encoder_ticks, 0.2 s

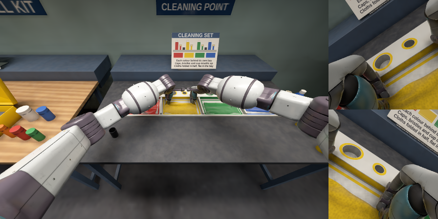R joints 96 42 -89 83 50 -54 55, 873 -220 32, -5 0 -100, 100 -1 -5, 0, tips 21 55 150, 31 66 153, 6 69 153. L joints 82 16 -66 76 30 -74 54, 871 -33 30, -5 0 -100, -100 0 5, 0, tips 22 -50 151, 30 -70 154, 6 -69 153. Torso joints 471. Base. Head 0 46. Camera 201 0 634, 70 0 -72, 0 -100 0
3145,2523,1032,2991,2617,1429,2669,0,21,55,150,31,66,153,6,69,153,2984,2234,1297,2909,2392,1210,2663,0,22,-50,151,30,-70,154,6,-69,153,471,0,0,2048,2047,2569

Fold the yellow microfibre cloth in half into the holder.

3141,2519,1034,2985,2605,1437,2674,0,23,65,146,29,57,150,6,66,152,2981,2236,1298,2909,2384,1222,2667,0,24,-64,146,29,-59,149,6,-65,151,471,0,0,2048,2049,2569
